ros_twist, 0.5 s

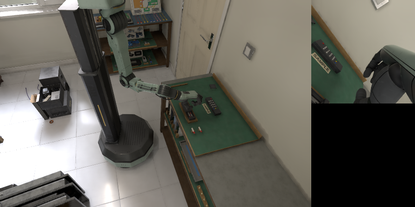R 586 -219 168, 50 -22 -84, 84 33 42, 17, tips 22 30 129, 23 80 130, 8 52 90, -13 48 80. Camera 334 -1015 1087, -1 66 -75, 100 3 0

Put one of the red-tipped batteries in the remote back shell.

twist: {linear: {x: 0.032, y: -0.083, z: -0.087}, angular: {x: 0.02, y: 0.19, z: -0.03}}
gripper: {position: 0.011}
thumb: {thumb_x: 0.000, thumb_y: -0.001, thumb_z: 0.000}
index: {index_x: 0.001, index_y: -0.009, index_z: -0.001}
middle: {middle_x: -0.002, middle_y: 0.000, middle_z: 0.000}
ring: {ring_x: 0.000, ring_y: 0.000, ring_z: 0.003}
